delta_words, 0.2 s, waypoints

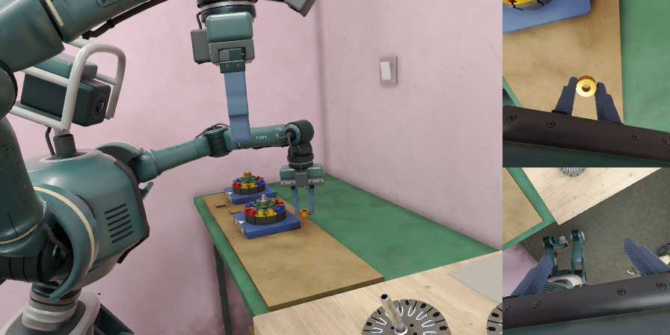R -19 55 470, 0 100 0, 3 0 -100, 110. L 108 358 973, 0 100 0, 99 0 -14, 29. Base. Camera 465, -2 23 97, 100 10 0

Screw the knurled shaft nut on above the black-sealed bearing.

R right 0 L left 23 up 13 away 35 ccw 10 close 28 B500500500
